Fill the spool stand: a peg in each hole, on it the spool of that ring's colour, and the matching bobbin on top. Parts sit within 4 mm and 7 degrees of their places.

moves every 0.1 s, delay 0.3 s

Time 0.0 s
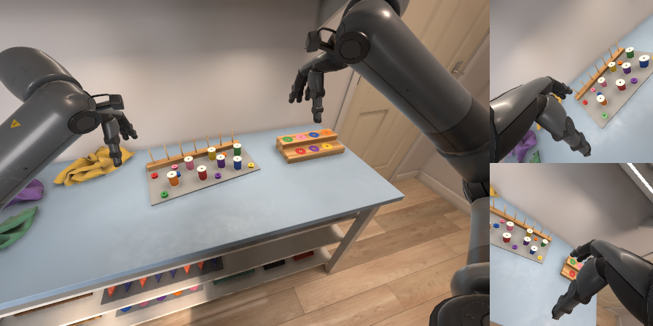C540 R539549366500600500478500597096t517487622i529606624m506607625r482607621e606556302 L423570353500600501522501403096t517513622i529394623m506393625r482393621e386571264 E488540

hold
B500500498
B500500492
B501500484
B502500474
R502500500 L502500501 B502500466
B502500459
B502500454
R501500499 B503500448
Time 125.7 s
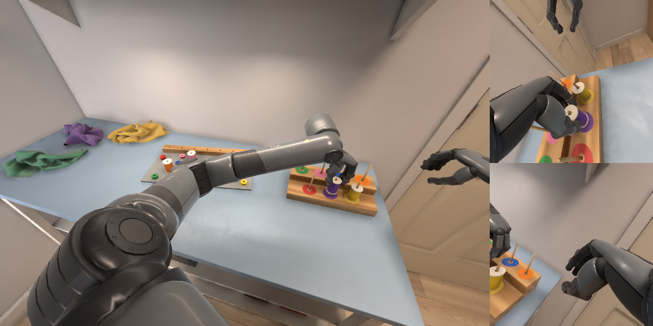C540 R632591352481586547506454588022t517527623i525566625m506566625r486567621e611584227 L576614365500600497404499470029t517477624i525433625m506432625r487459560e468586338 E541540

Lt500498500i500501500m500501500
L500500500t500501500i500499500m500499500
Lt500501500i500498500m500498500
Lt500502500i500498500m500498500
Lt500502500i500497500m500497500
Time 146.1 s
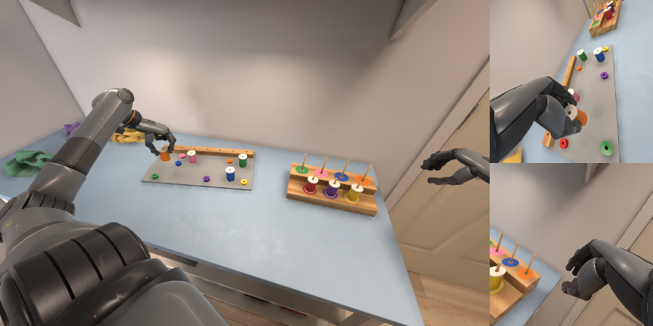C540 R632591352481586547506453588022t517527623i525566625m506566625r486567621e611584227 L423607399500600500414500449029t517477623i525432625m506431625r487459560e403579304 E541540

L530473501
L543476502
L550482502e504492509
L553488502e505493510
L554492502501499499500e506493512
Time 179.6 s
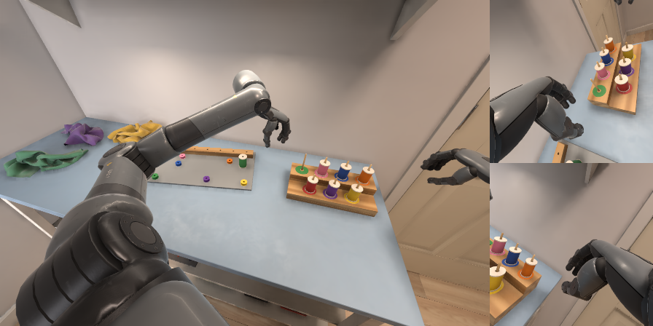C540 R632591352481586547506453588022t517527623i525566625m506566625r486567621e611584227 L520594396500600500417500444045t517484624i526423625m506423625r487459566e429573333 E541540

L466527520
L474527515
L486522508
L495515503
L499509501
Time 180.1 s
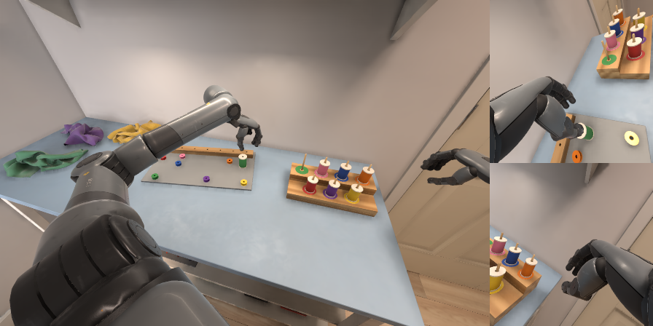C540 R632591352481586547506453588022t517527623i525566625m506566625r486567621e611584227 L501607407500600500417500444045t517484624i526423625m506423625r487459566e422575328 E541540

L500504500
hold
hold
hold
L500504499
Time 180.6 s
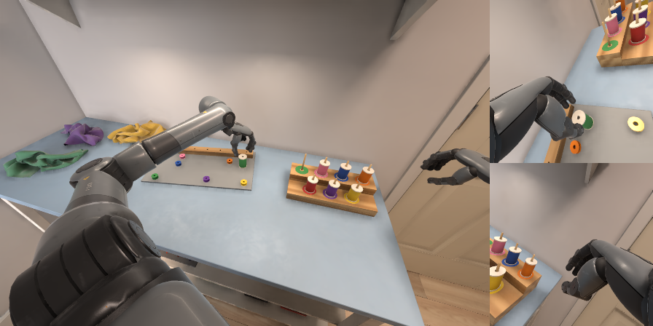C540 R632591352481586547506453588022t517527623i525566625m506566625r486567621e611584227 L499613408500600500417500444045t517484624i526423625m506423625r487459566e422577327 E541540

L499509499
L499515500
L500518500e500504498
L500516500e500503499
L500511500
L500506500
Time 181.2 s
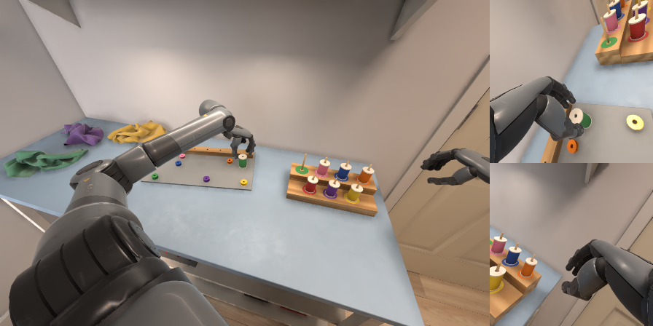C540 R632591352481586547506453588022t517527623i525566625m506566625r486567621e611584227 L498618408500600500417500444045t517484624i526423625m506423625r487459566e422579326 E541540

L500502500
hold
Lt500497500i500503500m500504500
Lt500494500i499505500m500506500
Li499505500
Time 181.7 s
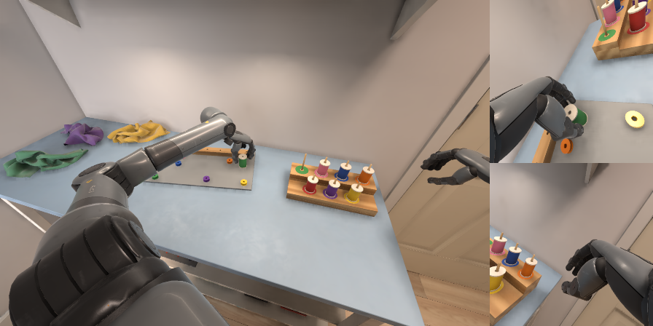C540 R632591352481586547506453588022t517527623i525566625m506566625r486567621e611584227 L499622408500600500417500444044t517484624i526423625m506423625r487459566e422580326 E541540

Lt500495500i499505500m500506500
Lt500495500i499506500m500506500
Lt500495500i499506500m500506500
Lt500500499i499506500m500501500
Lt500496499i500501500m500503499
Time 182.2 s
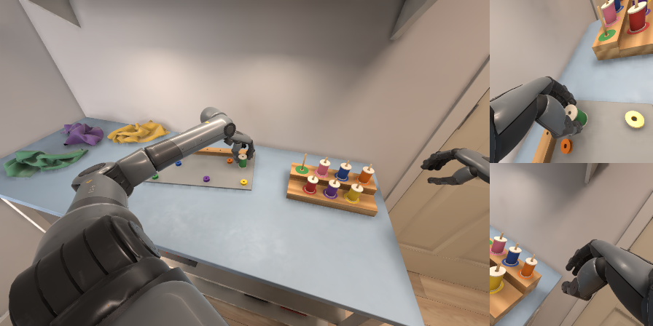C540 R632591352481586547506453588022t517527623i525566625m506566625r486567621e611584227 L499622408500600500417500444030t517477624i525431625m506431625r487459566e422580326 E541540

Lt500492498i500502499m500504498r500500498
Li500501499r500500497
L500499500t500494499m500503499
L500493500r500500497
L500484500
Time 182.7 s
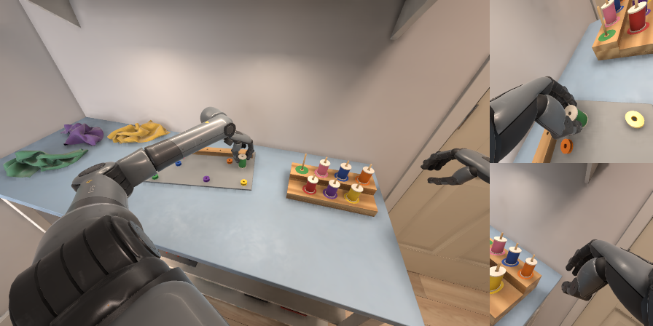C540 R632591352481586547506454588022t517527623i525566625m506566625r486567621e611584227 L499622408500600500417500444029t517477623i525433625m506432625r487459565e422580326 E541540

L500475499
L500470499
L500472500
L500480500
L500489500r500499499
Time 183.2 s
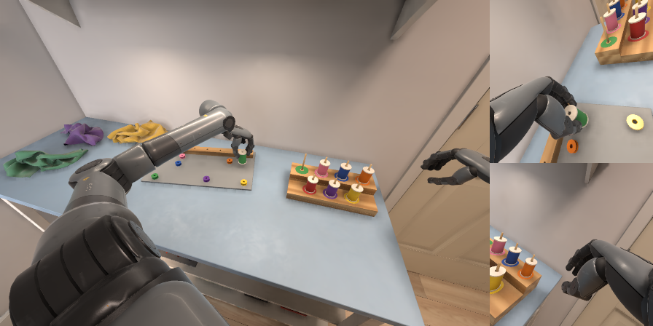C540 R632591352481586547506453588022t517527623i525566625m506566625r486567621e611584227 L498613408500600500417500444029t517477623i525432625m506432625r487459562e422576327 E541540

Lt501494499
L500500500
Lr500500499
Li500503499
hold
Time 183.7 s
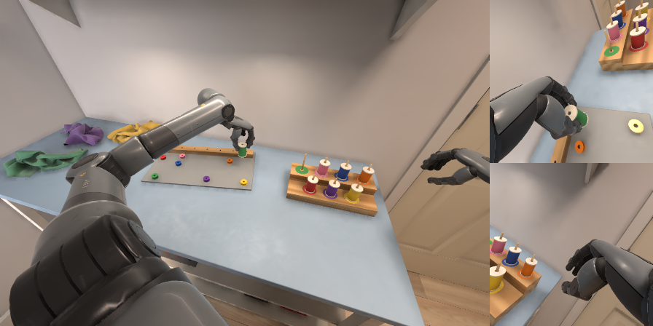C540 R632591352481586547506454588022t517527623i525566625m506566625r486567621e611584227 L499607408500600500417500444029t517477624i525432625m506432625r487458561e422574328 E541540

L500496500
L502488499m500504499
L508478497
L518470493
L529466489
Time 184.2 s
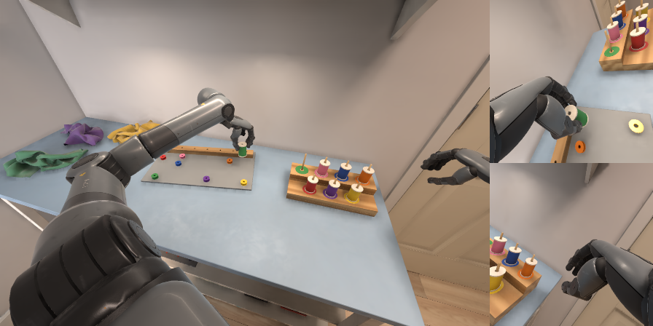C540 R632591352481586547506454588022t517527623i525566625m506566625r486567621e611584227 L499605408500600500417500444029t517477624i525433624m506432625r487459560e422573328 E541540

L538468486
L544472484500501500500
L546476483
L548479482500501499500
L548481482501501499500
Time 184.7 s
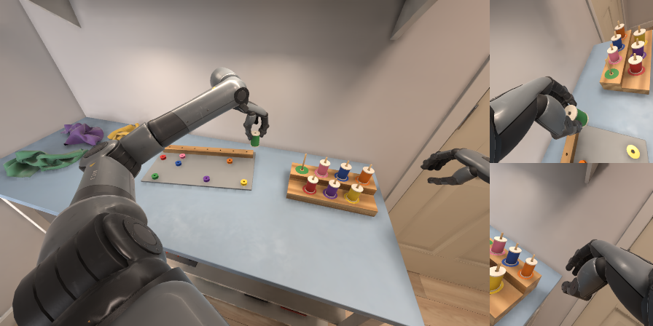C540 R632591352482586547506454588022t517527623i525566625m506566625r486567621e611584227 L518587401500600500417500444029t517477624i525433624m506432625r487459560e430569334 E541540

L549484482501501499500
L550488481501501498500
L546496482500501499500
L540507485
L528515490
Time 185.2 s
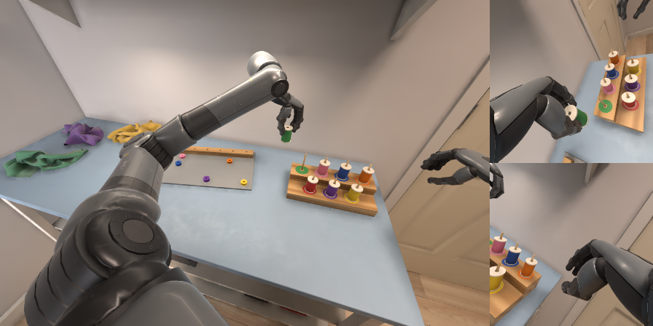C540 R632591352482586547506454588022t517527623i525566625m506566625r486567621e611584227 L542579392501600501416501446029t517477624i525433624m506432625r487459560e448569342 E541540

L513517495
L503513498
L499508499
hold
L500500500
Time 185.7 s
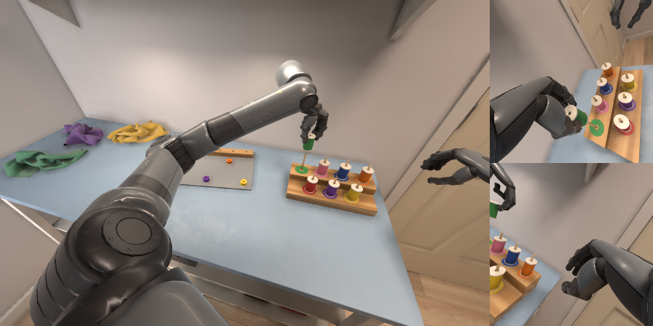C540 R632591352481586547506454588022t517527623i525566625m506566625r486567621e611584227 L555585388501600500416501446029t517477624i525433624m506432625r487459560e457572343 E541540

hold
hold
L501504501501500501500
L502509501501500502500
L502510501
L501509501
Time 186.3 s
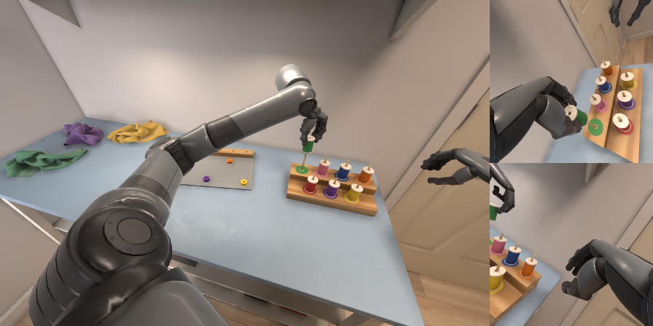C540 R632591352481586547506453588022t517527623i525566625m506566625r486567621e611584227 L555587388501600501416501446029t517477624i525433624m506432625r487459560e457573343 E541540

L499510500
L499513499
L500519499
L501525500
L500529500
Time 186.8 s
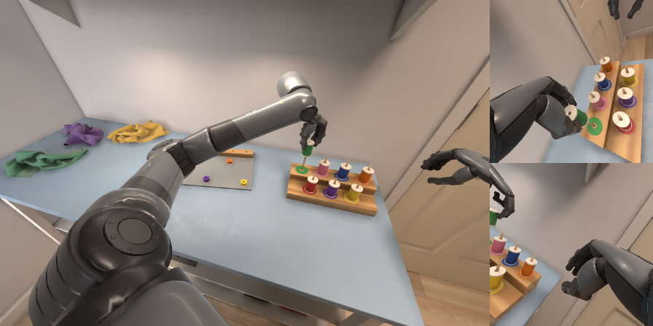C540 R632591352481586547506453588022t517527623i525566625m506566625r486567621e611584227 L556592388499600501416500446029t517477624i525433624m506432625r487459560e457575342 E541540

L500528500
L500522499e496505497
L500514499
L500507500
L500504500t500495500i500502500m500503499
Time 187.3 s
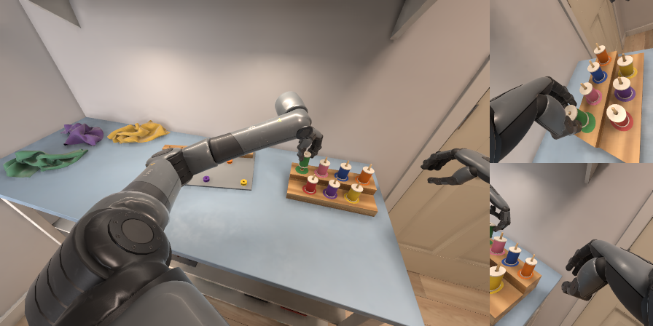C540 R632591352481586547506454588022t517527623i525566625m506566625r486567621e611584227 L556606388499600501416500446029t517477624i525433624m506432625r487459560e455580340 E541540

Lt500498500i500501500m500501500
Lt500501500i500499500m500499500
Li500498500m500498500
Lt500502500i500498500m500498500
Lt500502500i500497500m500497500
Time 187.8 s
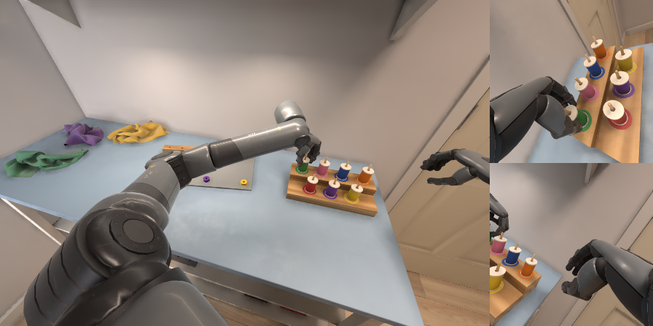C540 R632591352481586547506453588022t517527623i525566625m506566625r486567621e611584227 L556609388499600501416500446030t517478624i525432625m506432625r487459560e455581340 E541540

L500500500t500505500i501494500m500493500r500500501
Lt500505500i501493500m500493500r500501503
Lt500503500m500495499r500501505
hold
Lr500500503
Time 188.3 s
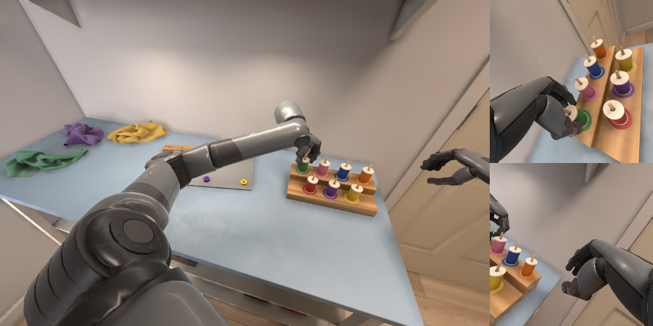C540 R632591352481586547506453588022t517527623i525566625m506566625r486567621e611584227 L556610388499600501416500446040t517482624i526427625m506426625r487459561e454581339 E541540

hold
Lr500500501
Lr500500501
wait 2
L500493500
L500484500
L500471500
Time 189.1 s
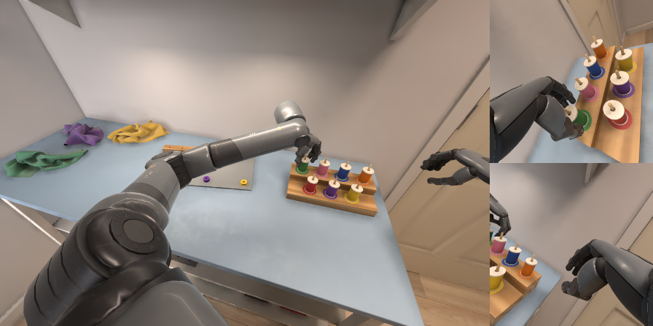C540 R632591352481586547506453588022t517527623i525566625m506566625r486567621e611584227 L556610388499600501416500446045t517484624i526423625m506422624r487460567e454581340 E541540

L498462499t500497500i500503500m500502500
L491457496t500495500i500505500m500505500
L480460493
L466475490500501500500t500496499i500501500m500501500r500500499
L455494487t500494499i500502500m500502500r500500497
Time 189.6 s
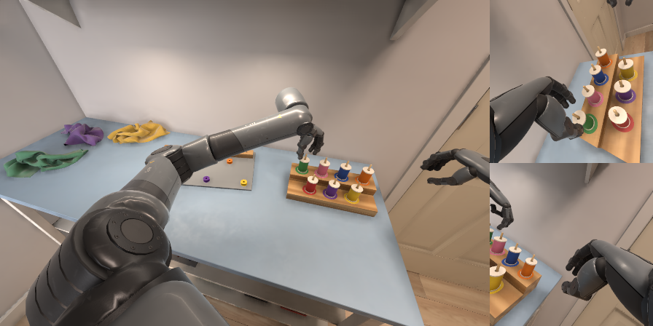C540 R632592352481586547506454588022t517527623i525566625m506566625r486567621e611584227 L554594388500600501416500446040t517482624i526426625m506424624r487460567e454575342 E541540

L451508487499501500500t500499500i500501500m500501500r500501500
L451515489t500497500i500503500m500503500r500500499
L452520493499501500500t500502500i500499500m500500501r500500502
L453523496t500502500m500499500
L454527500499501501500m500499500
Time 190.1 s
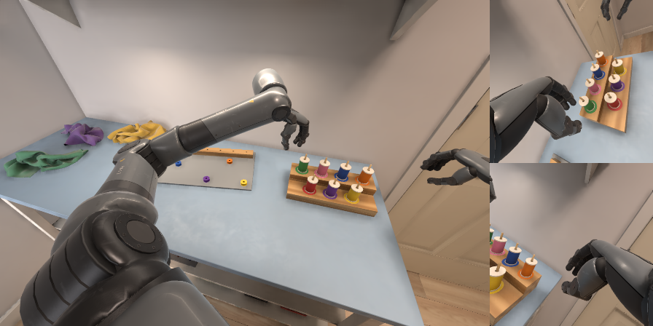C540 R632591352481586547506453588022t517527623i525566625m506566625r486567621e611584227 L534589382500600502415501447032t517477623i526429625m506428624r487460565e432572335 E541540

L456529503498501501500
L460533504
L466537504
L475538503
L485535501500501500500
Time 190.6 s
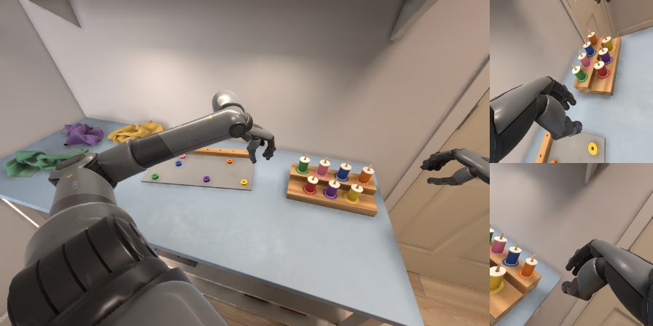C540 R632591352481586547506453588022t517527623i525566625m506566625r486567621e611584227 L508605381500600500414500449035t517478623i526428625m506427625r487460567e413574320 E541540

L494527500
L498517500
L500509500
L500504500
hold
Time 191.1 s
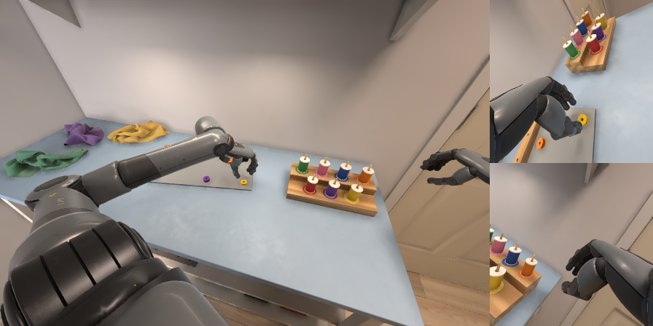C540 R632591352481586547506454588022t517527623i525566625m506566625r486567621e611584227 L500621382500600500414500449035t517478623i526428625m506427625r487460567e410579314 E541540

hold
L500507499501500498500
L499515499503500497500
L498519499
L499517499501499499500
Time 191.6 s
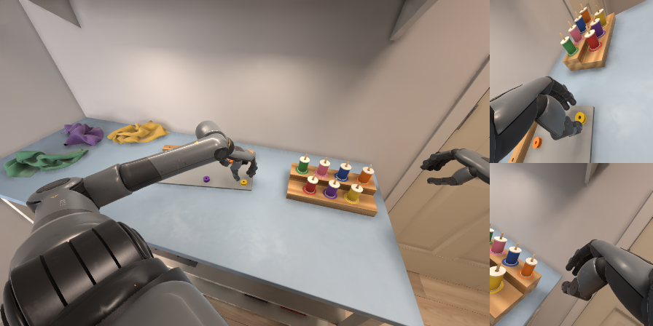C540 R632591352481586547506453588022t517527623i525566625m506566625r486567621e611584227 L500623382500600500414500449035t517478623i526428625m506427625r487460567e410580313 E541540

L500510500
hold
L500501500
Lt500498500i500503500m500503500
Lt500495500i500505500m500505500
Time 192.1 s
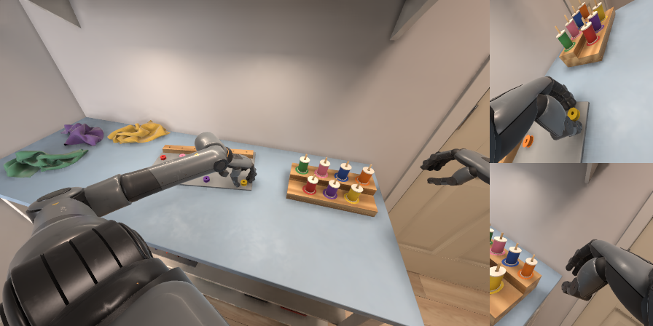C540 R632591352481586547506453588022t517527623i525566625m506566625r486567621e611584227 L500630382503600503414504449035t517479623i526428625m506427625r487460567e409584310 E541540

Lm500505500
Li500505500m500505500
Lt500496500i500505500m500505500
Lt500496500i500505500m500505500
Lt500496500i500505500m500505500
Lt500501500i500505500m500505500
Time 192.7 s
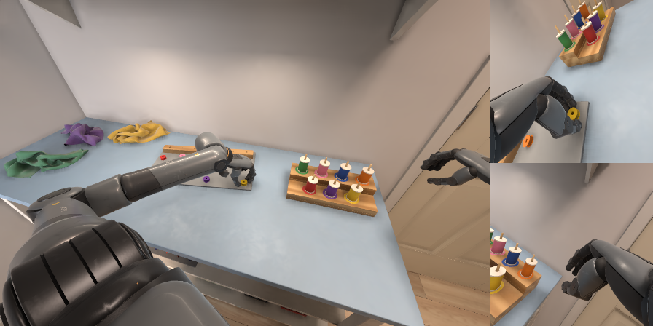C540 R632591352481586547506453588022t517527623i525566625m506566625r486567621e611584227 L500630382503600503414504449025t517475623i525434625m506434625r487460567e409584311 E541540

Lt500498499i500501499m500501499
Lt500495499i500501499m500501499r500500498
Lr500500497
L500496500r500500497
L500491500t501495499i500502500m500502499r500500497
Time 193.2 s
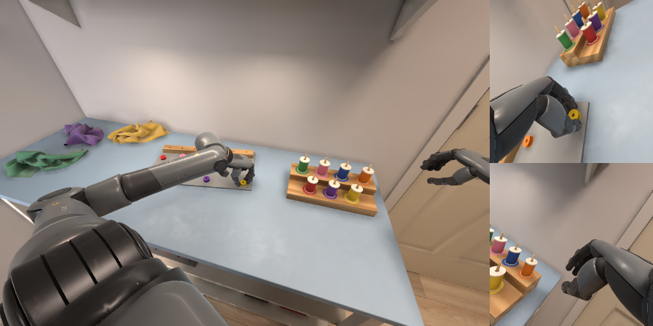C540 R632591352481586547506453588022t517527623i525566625m506566625r486567621e611584227 L500630382503600503414504449021t517475624i525438625m506438625r487460567e409584311 E541540

L500484500
L500479500
L500481500
L500487500r500499499
L500493500
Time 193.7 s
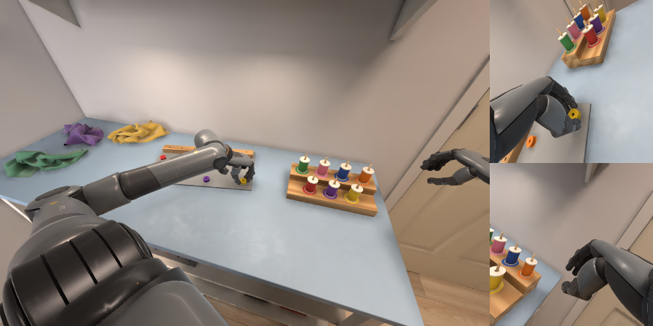C540 R632591352481586547506454588022t517527623i525566625m506566625r486567621e611584227 L500625382503600503414504449019t517473623i525437625m506438624r487460562e409581311 E541540

hold
hold
hold
L501493499
L505485499
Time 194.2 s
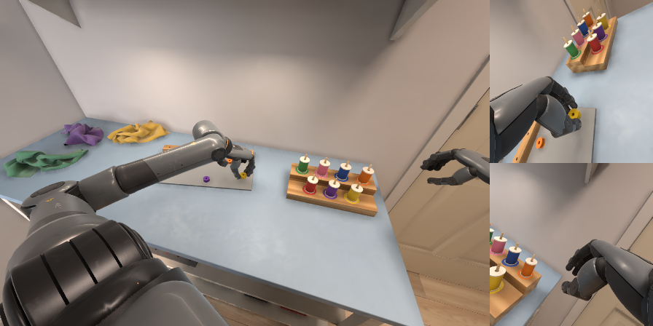C540 R632591352481586547506453588022t517527623i525566625m506566625r486567621e611584227 L500620382503600503414504449019t517473623i525437625m506438624r487459561e408580312 E541540

L515476496
L526470494
L537471491
L545476489499500500500
L549481488
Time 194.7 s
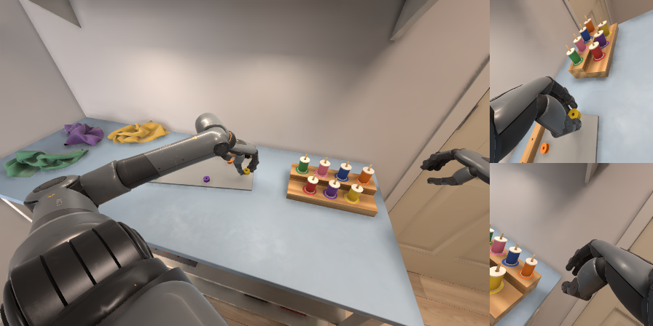C540 R632591352482586547506453588022t517527623i525566625m506566625r486567621e611584227 L506611381503600503414504449019t517473623i525437625m506438624r487459561e411577316 E541540

L550484488499500500500
L550486488
L551487488500499499500
L552488487500499499500
L552488487
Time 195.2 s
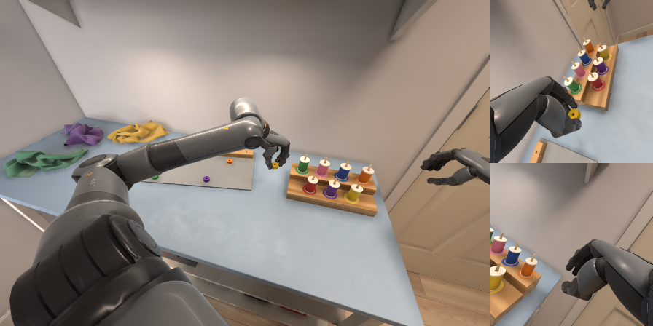C540 R632591352482586547506454588022t517527623i525566625m506566625r486567621e611584227 L532601375502600501414502448019t517473623i525437625m506438624r487459561e428576331 E541540

L552487487499500500500
L551488487t499496499i500503499
L551489487
L552491487499499499500
L551495487
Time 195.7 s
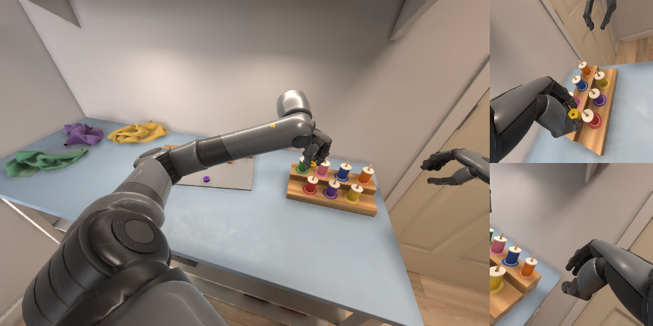C540 R632591352482586547506454588022t517527623i525566625m506566625r486567621e611584227 L560594368502600499415501447019t517473623i525437625m506438624r487459561e455578340 E541540

L550499487
L544509489
L534518492
L519519496
L506516499
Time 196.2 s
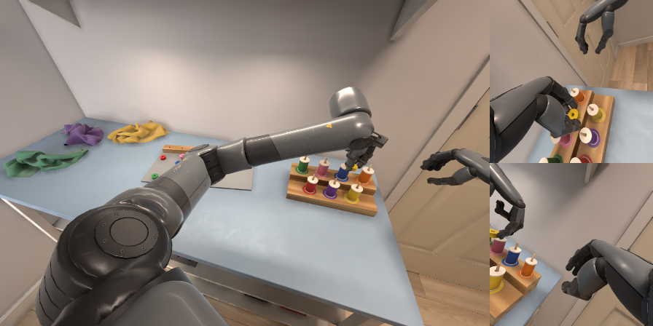C540 R632592352481586547506454588022t517527623i525566625m506566625r486567621e611584227 L587593361502600498415501447019t516474623i525438625m506438624r487459561e481577341 E541540

L499511500t501495500m500502500
L498505500
hold
hold
L500500500
